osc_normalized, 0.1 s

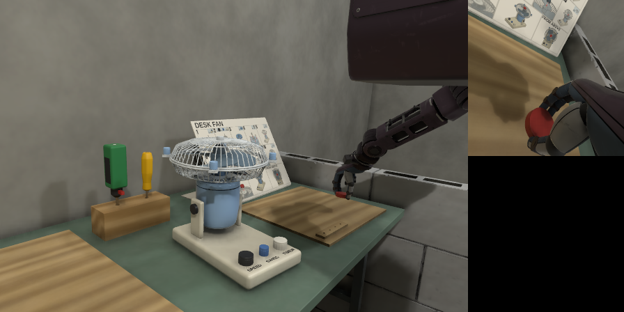R 468 -445 68, 0 0 -100, 95 -31 0, 35, tips 13 15 104, 20 62 105, 5 63 105, -8 34 51, -18 33 46. Base. Camera -127 381 363, 81 -55 -20, -56 -83 4

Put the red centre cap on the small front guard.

[0.006, 0.094, 0.110, 0.003, 0.001, 0.074, 0.49, 0.000, 0.000, 0.000, 0.000, 0.000, 0.000, 0.000, 0.000, 0.000, 0.000, 0.000, 0.000, 0.000, 0.000, 0.000, 0.000, 0.000, 0.000]
